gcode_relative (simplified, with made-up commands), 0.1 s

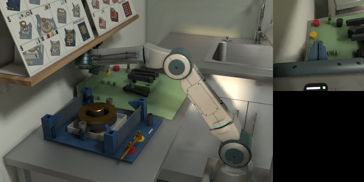R 655 -146 96, 7 -87 -49, -99 0 -13, 2. Base. Camera 58 1060 623, 31 -84 -43, -94 -34 -1

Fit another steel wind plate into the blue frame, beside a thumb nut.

G91 G1 X-8.4 Y2.6 Z3.1 A-0.6 B-2.2 C3.1 S0.0
